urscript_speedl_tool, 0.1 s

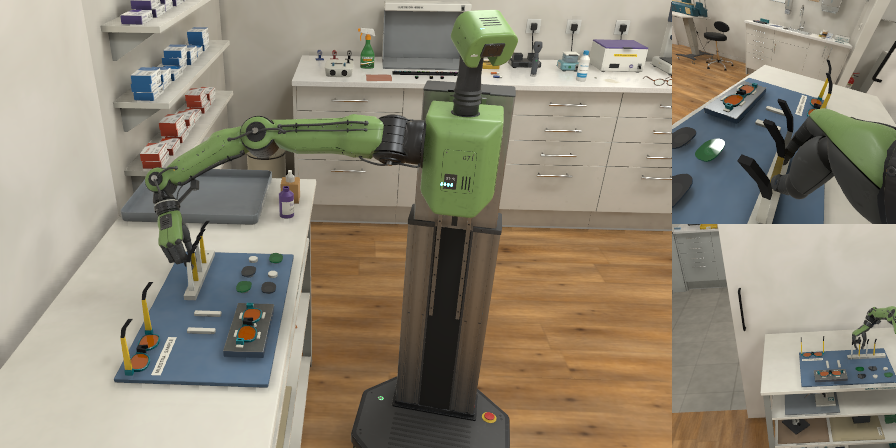R -367 830 1366, 37 93 -1, -4 0 -100, 8, tips 15 30 125, 15 63 126, 6 44 74, -10 40 66. Base. Camera 915, 0 46 89, 100 -1 0

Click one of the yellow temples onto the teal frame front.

speedl(in_tool([0.009, 0.002, 0.010, 0.02, 0.03, -0.04]), a=5)
rq_move(233)
set_thumb([0.000, 0.000, 0.000])
set_index([0.000, 0.000, 0.000])
set_middle([0.000, 0.000, 0.000])
set_ring([0.000, 0.000, 0.000])
set_base([0.000, 0.000, 0.00])
